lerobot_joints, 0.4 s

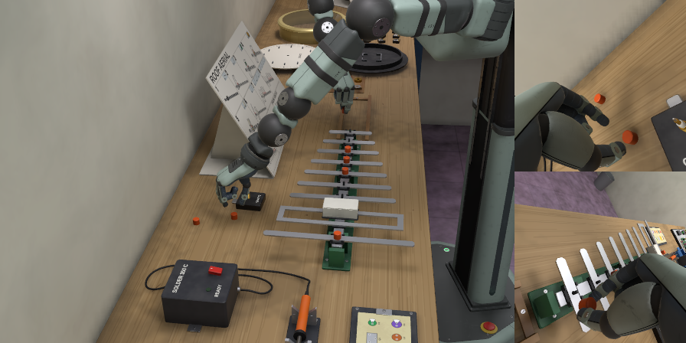R joints 83 29 87 119 51 0 -105, 332 26 914, 0 -1 -100, -20 98 -1, 4, tips 14 27 104, 13 50 105, 6 38 52, -9 36 47. L joints 105 22 8 71 0 1 -23, 638 320 846, 0 0 -100, -100 -1 0, 13, tips 13 -21 104, 13 -58 105, 5 -36 62, -8 -34 55. Torso joints 769. Base. Camera 648 1535 1638, -5 -86 -51, -100 8 -5
{"right_j1.pos": 82.8, "right_j2.pos": 28.9, "right_j3.pos": 86.6, "right_j4.pos": 118.6, "right_j5.pos": 51.1, "right_j6.pos": 0.3, "right_j7.pos": -104.5, "right_grip.pos": 5, "right_thumb_x.pos": 13.6, "right_thumb_y.pos": 27.3, "right_thumb_z.pos": 104.4, "right_index_x.pos": 13.2, "right_index_y.pos": 49.8, "right_index_z.pos": 105.1, "right_middle_x.pos": 5.8, "right_middle_y.pos": 38.0, "right_middle_z.pos": 52.3, "right_ring_x.pos": -9.0, "right_ring_y.pos": 35.7, "right_ring_z.pos": 46.8, "left_j1.pos": 105.4, "left_j2.pos": 21.7, "left_j3.pos": 7.6, "left_j4.pos": 70.7, "left_j5.pos": -0.5, "left_j6.pos": 0.9, "left_j7.pos": -22.6, "left_grip.pos": 16, "left_thumb_x.pos": 12.9, "left_thumb_y.pos": -21.5, "left_thumb_z.pos": 104.1, "left_index_x.pos": 13.1, "left_index_y.pos": -57.7, "left_index_z.pos": 105.3, "left_middle_x.pos": 5.5, "left_middle_y.pos": -36.5, "left_middle_z.pos": 62.3, "left_ring_x.pos": -8.3, "left_ring_y.pos": -33.9, "left_ring_z.pos": 55.2, "t1.pos": 769.1, "forward.pos": 0.0, "left.pos": 0.0, "turn_left.pos": 0.0}

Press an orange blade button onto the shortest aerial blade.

{"right_j1.pos": 80.4, "right_j2.pos": 22.3, "right_j3.pos": 84.7, "right_j4.pos": 113.6, "right_j5.pos": 49.4, "right_j6.pos": 1.4, "right_j7.pos": -108.2, "right_grip.pos": 0, "right_thumb_x.pos": 14.6, "right_thumb_y.pos": 35.6, "right_thumb_z.pos": 102.2, "right_index_x.pos": 14.0, "right_index_y.pos": 42.6, "right_index_z.pos": 103.2, "right_middle_x.pos": 5.8, "right_middle_y.pos": 38.0, "right_middle_z.pos": 52.2, "right_ring_x.pos": -9.0, "right_ring_y.pos": 35.8, "right_ring_z.pos": 46.8, "left_j1.pos": 105.5, "left_j2.pos": 21.5, "left_j3.pos": 7.7, "left_j4.pos": 70.8, "left_j5.pos": -0.4, "left_j6.pos": 1.0, "left_j7.pos": -22.5, "left_grip.pos": 16, "left_thumb_x.pos": 12.7, "left_thumb_y.pos": -21.5, "left_thumb_z.pos": 104.0, "left_index_x.pos": 13.1, "left_index_y.pos": -57.5, "left_index_z.pos": 105.2, "left_middle_x.pos": 5.5, "left_middle_y.pos": -36.5, "left_middle_z.pos": 62.5, "left_ring_x.pos": -8.3, "left_ring_y.pos": -33.9, "left_ring_z.pos": 55.0, "t1.pos": 766.3, "forward.pos": 0.1, "left.pos": 0.0, "turn_left.pos": 0.0}
